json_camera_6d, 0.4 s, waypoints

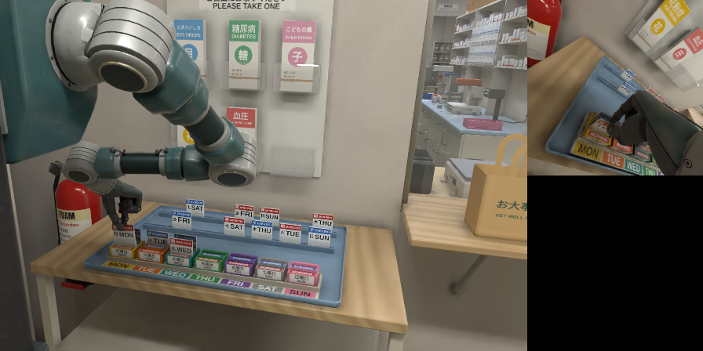R -355 122 1027, 3 94 33, 34 -32 89, 0, tips 16 39 124, 17 54 126, 6 45 63, -10 43 56, -22 42 51. Base. Camera 527, 3 -96 -28
{"arm": {"position": [-0.355, 0.122, 1.027], "rotation": [-0.941, -0.080, 0.330, 0.338, -0.317, 0.886], "gripper": 0.000, "thumb": [0.016, 0.039, 0.124], "index": [0.017, 0.054, 0.126], "middle": [0.006, 0.045, 0.063], "ring": [-0.010, 0.043, 0.056], "little": [-0.022, 0.042, 0.051]}, "base": [0.000, 0.000, 0.000]}

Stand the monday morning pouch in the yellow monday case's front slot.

{"arm": {"position": [-0.350, 0.141, 1.032], "rotation": [-0.942, -0.137, 0.305, 0.334, -0.313, 0.889], "gripper": 0.000, "thumb": [0.018, 0.050, 0.120], "index": [0.019, 0.042, 0.122], "middle": [0.006, 0.045, 0.063], "ring": [-0.010, 0.044, 0.056], "little": [-0.022, 0.042, 0.051]}, "base": [0.000, 0.000, 0.000]}
